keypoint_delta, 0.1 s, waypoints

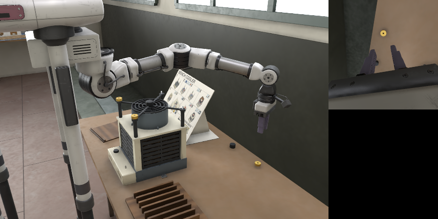R 391 543 1051, -1 100 0, -61 0 -79, 35. Base. Camera 725, -1 40 92, 100 2 0

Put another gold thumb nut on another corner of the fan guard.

R501592499493500513506500485 B500500500
